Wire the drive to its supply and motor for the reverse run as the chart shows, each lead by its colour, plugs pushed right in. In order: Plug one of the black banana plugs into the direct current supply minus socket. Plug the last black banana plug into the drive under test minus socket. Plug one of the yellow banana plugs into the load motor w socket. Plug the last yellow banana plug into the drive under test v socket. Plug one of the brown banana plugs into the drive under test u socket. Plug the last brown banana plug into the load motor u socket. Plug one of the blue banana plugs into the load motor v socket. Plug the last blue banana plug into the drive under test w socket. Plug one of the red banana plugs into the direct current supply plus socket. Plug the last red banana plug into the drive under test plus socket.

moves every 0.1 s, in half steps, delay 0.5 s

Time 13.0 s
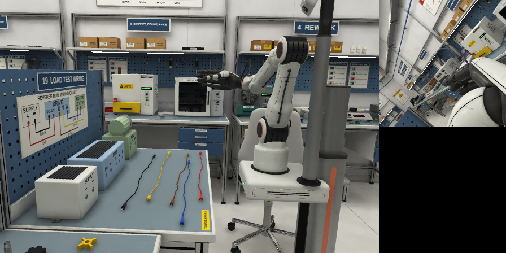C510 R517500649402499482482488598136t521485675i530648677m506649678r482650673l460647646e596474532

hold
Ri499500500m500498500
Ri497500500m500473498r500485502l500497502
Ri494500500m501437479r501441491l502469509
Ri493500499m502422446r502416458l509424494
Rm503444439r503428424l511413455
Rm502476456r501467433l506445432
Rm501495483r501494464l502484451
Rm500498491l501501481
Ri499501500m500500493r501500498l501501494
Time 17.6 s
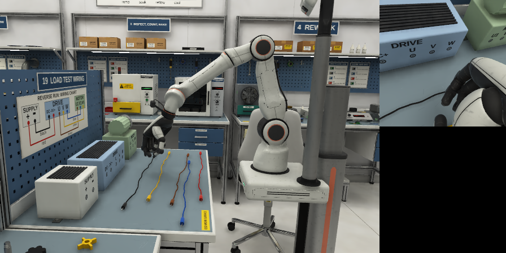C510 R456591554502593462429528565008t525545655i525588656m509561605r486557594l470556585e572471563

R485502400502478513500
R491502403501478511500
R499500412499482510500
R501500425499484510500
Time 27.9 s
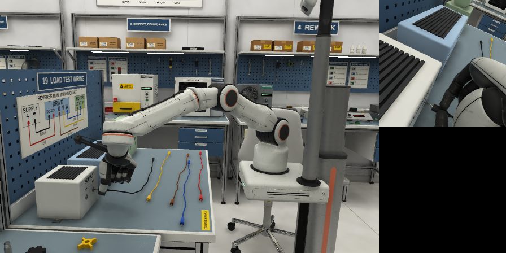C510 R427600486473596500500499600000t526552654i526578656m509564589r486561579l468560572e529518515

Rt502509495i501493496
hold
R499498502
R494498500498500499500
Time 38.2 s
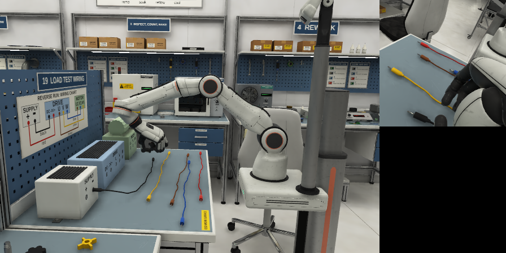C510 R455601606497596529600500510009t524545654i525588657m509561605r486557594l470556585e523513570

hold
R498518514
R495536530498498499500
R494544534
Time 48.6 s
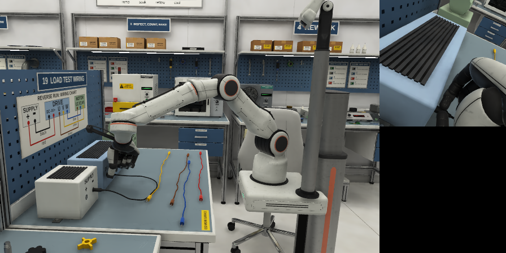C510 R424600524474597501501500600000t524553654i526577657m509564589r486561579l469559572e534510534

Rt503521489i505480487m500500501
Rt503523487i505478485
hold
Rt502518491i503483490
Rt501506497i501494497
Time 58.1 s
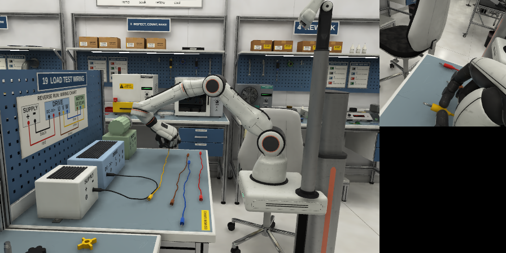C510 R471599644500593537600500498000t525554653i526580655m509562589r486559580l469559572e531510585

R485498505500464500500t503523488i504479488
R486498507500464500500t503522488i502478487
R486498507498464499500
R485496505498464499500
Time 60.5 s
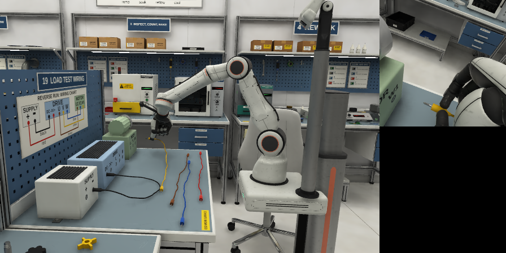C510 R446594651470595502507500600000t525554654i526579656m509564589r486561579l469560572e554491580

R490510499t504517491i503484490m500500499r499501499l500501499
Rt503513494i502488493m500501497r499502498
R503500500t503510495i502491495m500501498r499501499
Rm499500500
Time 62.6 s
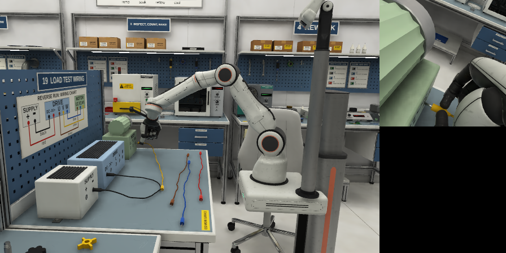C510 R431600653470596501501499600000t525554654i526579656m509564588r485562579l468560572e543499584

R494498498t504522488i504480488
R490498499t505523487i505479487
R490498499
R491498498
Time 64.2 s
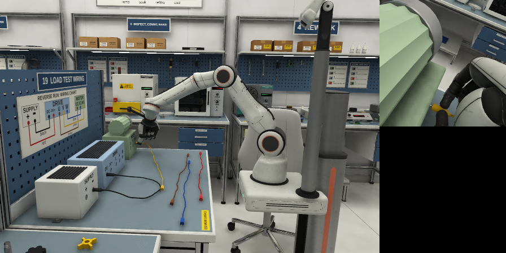C510 R428600652470596501501499600000t525554654i526579656m509564588r485562579l468560572e540501584

hold
R487498497t503522487
hold
hold
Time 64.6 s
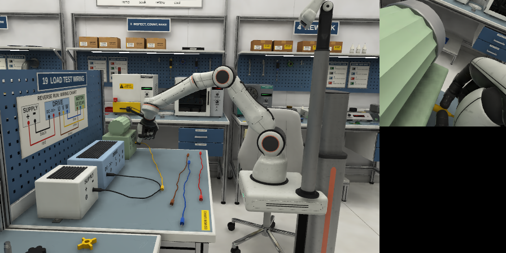C510 R427600652470595501501499600000t525554654i526579656m509564588r485562579l468560572e540501584

hold
R496498499
R502498501
R504498501
hold
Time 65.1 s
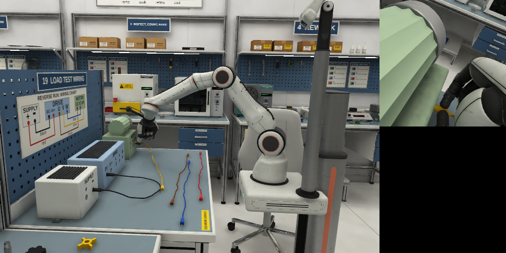C510 R427600652470595501502499600000t523555654i526579656m509564588r485562579l468560572e539501584

R503498500
Rt504519490i504482489r500500499
Rt503514493i503486492m500501498r500501498l500501499
R500498500t502510495i502490495
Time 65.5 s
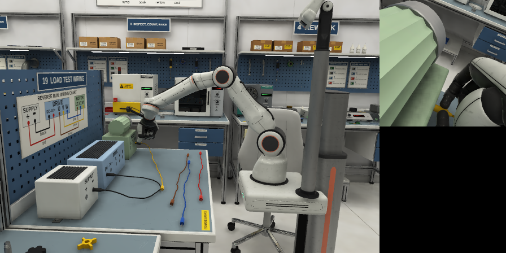C510 R427599652470595501501499600000t524554654i526579656m509564588r485562579l468560572e540501584

Ri502491495m500500499r500500499
Rt502511494i502490494m500500501l501499501
Rt502514493i502487493m500499502r500499501
Rt503516492i503485492
R500498500498500499500t502513493i502488493
Rt501504498i501496498m500500499r500500499
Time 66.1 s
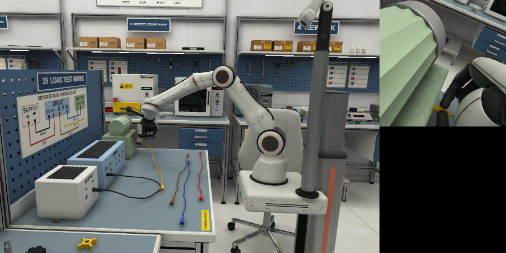C510 R427599652470595501501499600000t524554654i526579656m509565587r486562578l468560571e540501584

Rt500499500i500501500m500501499l500500499
Rt500498500i500502500
Ri500502500
Rt500498500i499503500
Rt500494500i499506500m500499503r500499502l501499502
Rt501492500i499506500m500499508r500498506l501497507
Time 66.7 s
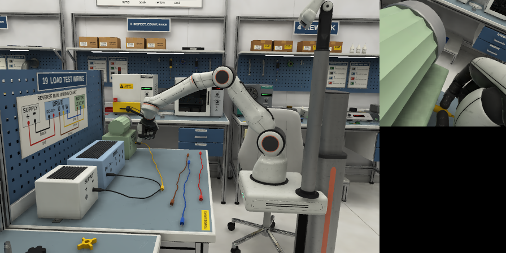C510 R427599652471596500501500600000t524554654i526579656m509564588r486561579l468560572e540501584

Rt501495500m500499508r500497510l501498506
Rm500500508r500500507l501498509
Rm500500508r500499503
Rm500500505r500500503l500501504
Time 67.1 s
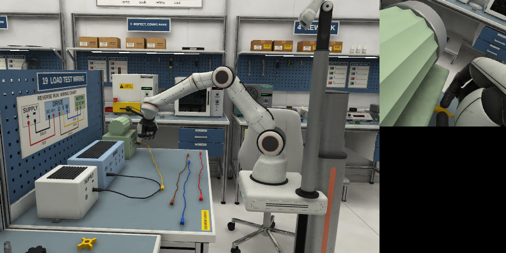C510 R427599652471596500501500600003t524550654i526584656m509565588r486561578l468559571e540501584

Rm500500503l501500502
Rm499500503r500500503l501500502
Rr500500503l501498502
R504494498r500500503l501499501
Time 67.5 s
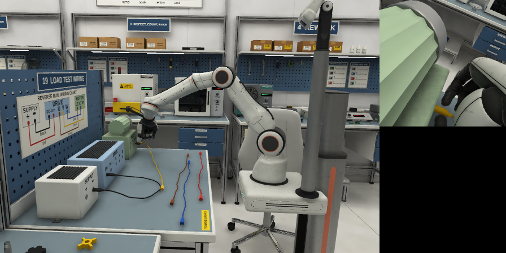C510 R427600652471596500501500600009t525545654i525588656m509563599r486559588l469556581e540501584

R514474499m500499502r500499502l501499501
R531454498r500499502
R559446493500498500500
R579454481500494500500
R572468453499482502500
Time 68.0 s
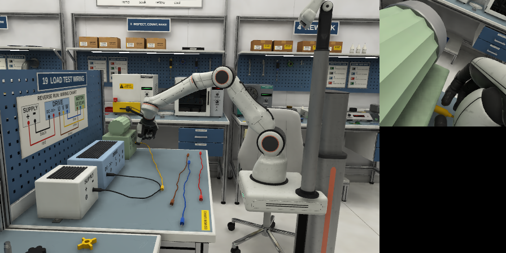C510 R427599652471596500501500600009t525545654i525588656m509563603r486558592l470556584e540501584

R552486424499470502500
R538498406500464500500
R531500403497462500500
R528500403497462500500
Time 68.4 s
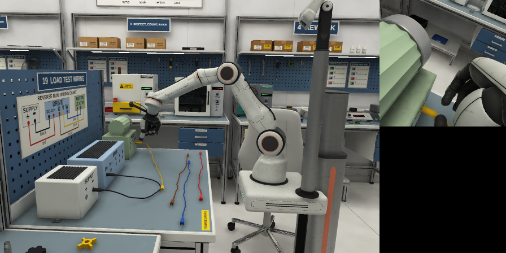C510 R436591651471596500500499600009t525545654i525588656m509562605r486557594l470555585e552492581

R529500401497462500500
R528502400497462500500
R527502402496460502500
R525502400494460500500
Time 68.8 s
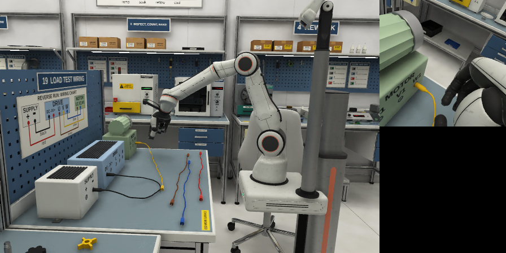C510 R446588634470595494478499597009t525545654i525588656m509562605r486557594l470555585e568485573

R525502400494460500500
R526502399494460500500
R526502399494462500500
R525502397494460500500
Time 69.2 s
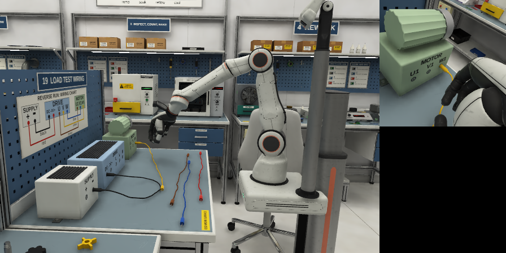C510 R452588612472595486451498587009t525545654i525588656m509562605r486557594l470555585e581482568

R523502399494460500500
R523500399494460500500
R523500396494460500500
R523498396494460500500
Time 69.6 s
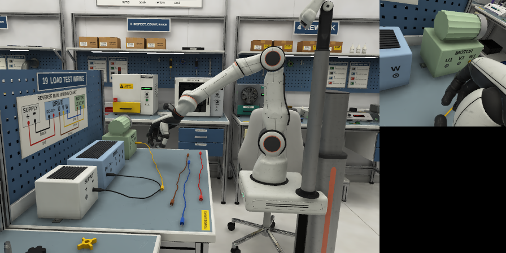C510 R458588590476594477428499570009t525545654i525588656m509562605r486557594l470555585e590481564

R525498397494460500500
R523498399493462499500
R522500403493464499500
R520504412493466499500
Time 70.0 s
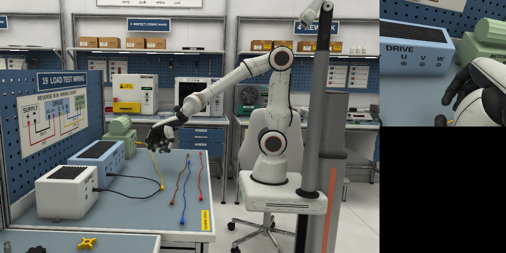C510 R464589568483594471411499546009t525545654i525588656m509562605r486557594l470555585e596481563

R517510425494470500500
R513522445494480500500
R510534464494486500500
R505538478496492499500
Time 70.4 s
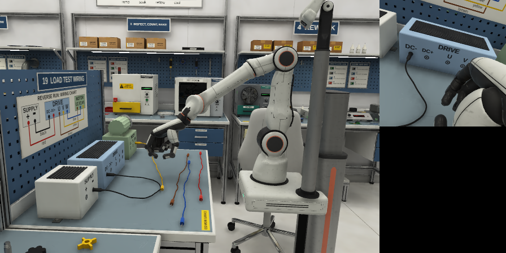C510 R470589546493594466402499519009t525545654i525588656m509562605r486557594l470555585e598481564

R502536489497496500500
R501532496497498500500
R501524498
R500512500
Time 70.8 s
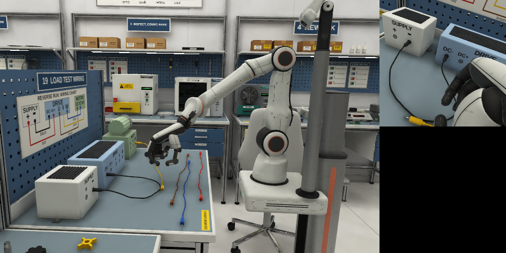C510 R473594532499593464400500501009t525545654i525588656m509562605r486557594l470555585e593481564

hold
hold
hold
hold
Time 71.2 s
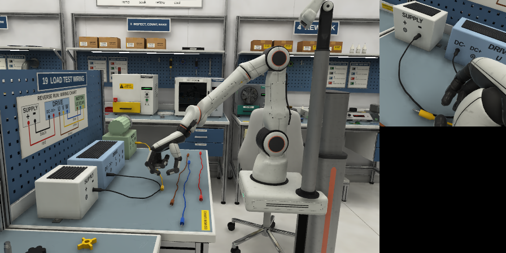C510 R474602530501593463400500497009t525545654i525588656m509562605r486557594l470555585e588481564

R504514480
R506530463
R505532470
R502524489
R503516500499498502500
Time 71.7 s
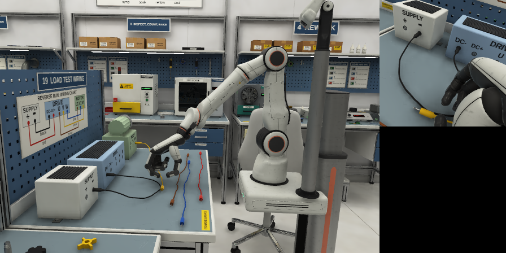C510 R474603529501593463400500497009t525545654i525588656m509562605r486557594l470555585e587481564

R507512501499496502500
R517506502499490502500
R524500502500486500500
R521502503500488500500
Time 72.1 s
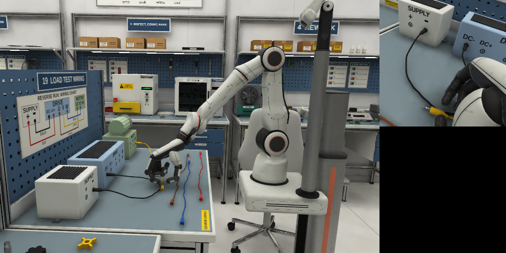C510 R474608524501593463400500497009t525545654i525588656m509562605r486557594l470555585e582481563

R517506502500490500500
R510510501
R504512501
hold
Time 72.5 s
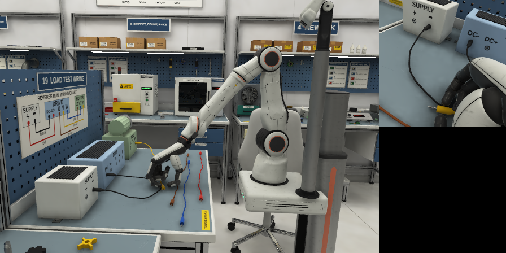C510 R477611524503593463400500492009t525545654i525588656m509562605r486557594l470555585e582481563

Ri499500502
hold
hold
R506488502
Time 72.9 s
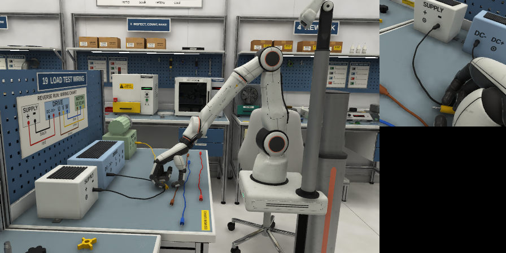C510 R479612524504593463401499486009t525545654i525588656m509562605r486557594l470555585e581481563

R505468504i499500503
R498456509498504499500i500500501
R491458516498508499500i500499499
R487472521501510498500
R489486522501510498500
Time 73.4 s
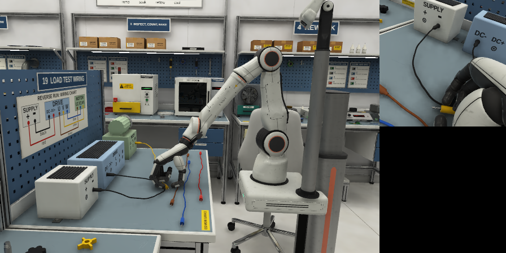C510 R480611524505593463401499486009t525545654i525588657m509562605r486557594l470555585e583481563

R490494521500510500500
R490496518500510500500
R494498510
hold
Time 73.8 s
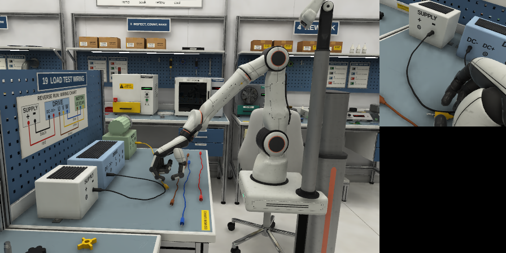C510 R478603527503593463400500491009t525545654i525588657m509562605r486557594l470555585e589481564

hold
hold
R503506497500486500500
R502512494499472502500
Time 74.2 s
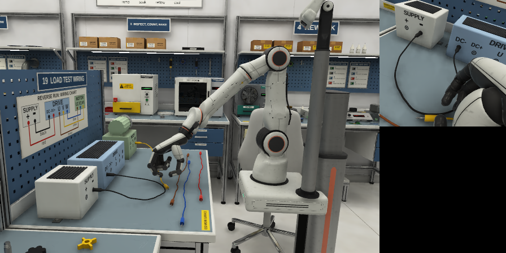C510 R476602530501593462400500497009t525545654i525588657m509562605r486557594l470555585e590481564

R501514493499466502500
R501516493500466500500
R501518493500468500500
R502522494498474499500
R503522497497486500500
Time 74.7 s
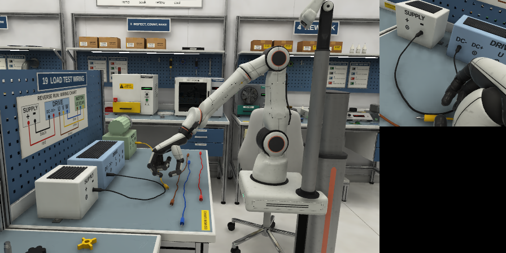C510 R476603530504593463400500490009t525545654i525588657m509562605r486557594l470555585e586481564

R503518500497494500500
R509512505500494500500
R513508506500492500500
R515506507500492500500
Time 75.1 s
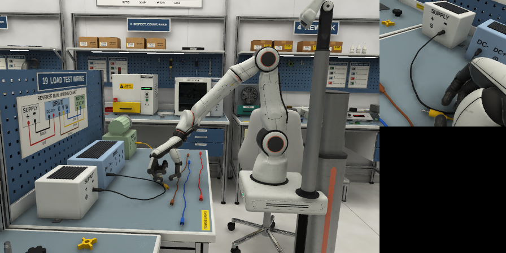C510 R477607528512593466406500466009t525545654i525588657m509562605r486557594l470555585e575482564

R513508506500492500500
R510512503
R506514502
R506514502
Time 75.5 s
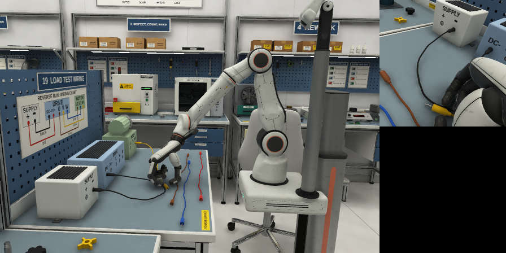C510 R478611528515593466409500459009t525545654i525588657m509562605r486557594l470555585e572483565

hold
hold
Rt499504501i499502502
hold
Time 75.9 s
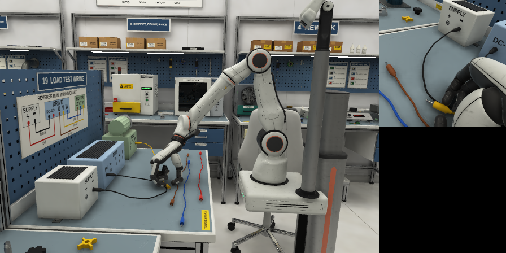C510 R479612529516593467411499455009t525545654i525588655m509562605r486557594l470555585e571483565

Rt500504500
Rt500503500
hold
Rt499502500
Rt499502500
hold
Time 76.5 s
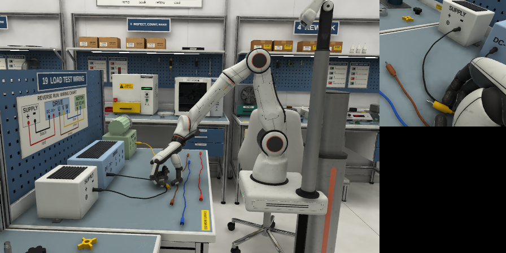C510 R480612529516593467411499455006t525548655i525589655m509562605r486557594l470555585e571483565

Rt500502500
Rt500502500
hold
Rt499502501i499502502
hold
Rt499502501
Rt499502500
hold
Rt500502500
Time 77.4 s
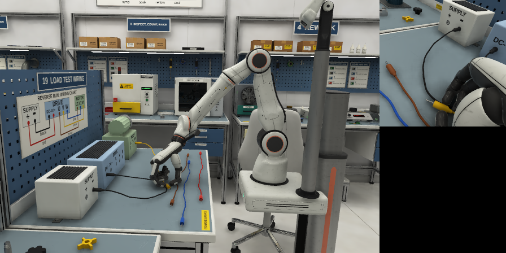C510 R480612529516593467411499455000t525554655i525590655m509562605r486557594l470555585e571483565

Rt500502500
hold
Rt499502500
hold
hold
Rt499502501
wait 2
Rt500503500
R504512501t500499500
Rt501506496i501494499m500500498r500500498l500501498
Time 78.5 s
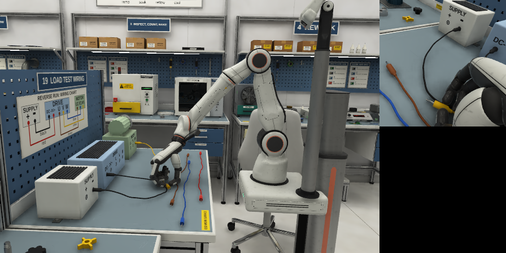C510 R480612529516593467411499455000t525558654i525590655m509562605r486557594l470555585e571483565

Rt502514491i502485494m500500495r500500496l500500496
Rt503521487i504479491r500500496l501500496
R506506502t503518489i503481492m500500495r500500496l501501496
R506498502t503519489m500500496r500500496l501501496
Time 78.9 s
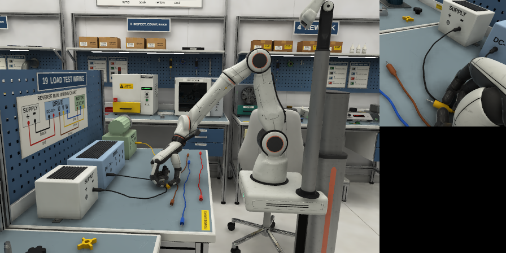C510 R480612529516593467411499455000t525560655i525590655m509562605r486557594l470555585e571483565

R506488502i503481491m500500496r500500496
R504478501i504480491m500500496r500501496l500501497
R500458500t502517490i503483493m500500496r499501496l500501497
R500434500t501513493i501487495m500500496r499501496l500501497
